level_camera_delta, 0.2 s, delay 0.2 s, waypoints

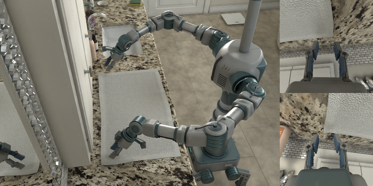R -212 1141 1421, -55 83 -7, 30 12 -95, 40. L -132 1134 769, -56 83 -5, -4 -9 -99, 40. Base. Camera 1210, 0 70 72, 100 0 0

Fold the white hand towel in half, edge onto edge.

R560490510517471489500 L560490510486530486500 B500500500
